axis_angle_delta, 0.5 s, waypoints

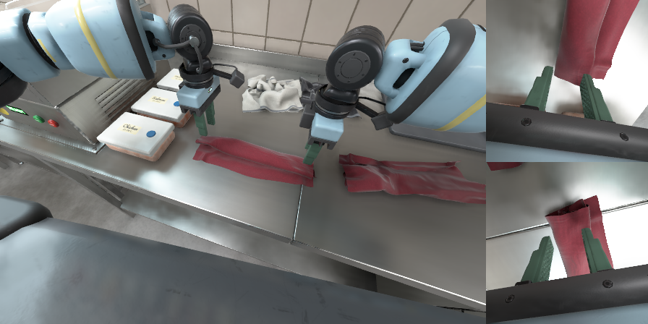R 488 -89 61, -5 2 -100, -99 11 5, 38. L 524 180 63, -5 0 -100, -99 13 5, 37. Base. Head 12 54. Camera 195 15 393, 57 12 -81, 20 -98 0

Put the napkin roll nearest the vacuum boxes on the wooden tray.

right position: 0.3 0.3 -2.1; gripper: 4.6
left position: 0.1 0.1 -2.3; gripper: 4.0
base: 0.0 0.0 0.0
